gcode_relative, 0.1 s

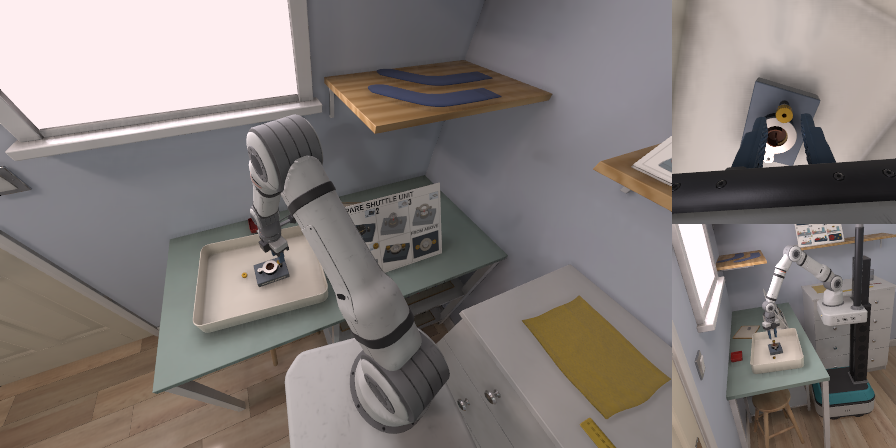R 537 219 97, 0 1 -100, -86 -51 0, 34. Base. Head -14 48. Camera 0 131 828, 65 -16 -74, -24 -97 0

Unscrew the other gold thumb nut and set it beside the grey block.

G91 G1 X-0.5 Y0.0 Z-5.6 A0.0 B0.0 C-0.2 S27.8
